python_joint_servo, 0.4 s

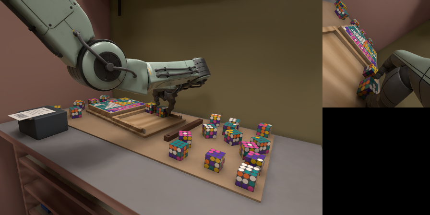R joints 33 34 58 58 -81 -104, 717 -190 65, 43 12 -89, 43 85 32, 29, tips 19 23 149, 20 90 150, 8 52 87, -13 49 78. Torso joints 682. Base. Camera -70 -377 296, 93 23 -28, 25 -97 4
arm.servo_j([0.584, 0.592, 1.016, 1.010, -1.422, -1.812])
arm.gripper.move(0.029)
arm.move_thumb(0.019, 0.023, 0.149)
arm.move_index(0.020, 0.090, 0.150)
arm.move_middle(0.008, 0.052, 0.087)
arm.move_ring(-0.013, 0.049, 0.078)
torso.move(0.682)
base.move(0.000, 0.000, 0.000)

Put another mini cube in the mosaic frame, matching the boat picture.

arm.servo_j([0.570, 0.591, 0.968, 1.104, -1.390, -1.837])
arm.move_index(0.020, 0.089, 0.150)
arm.move_middle(0.008, 0.053, 0.089)
arm.move_ring(-0.013, 0.049, 0.079)
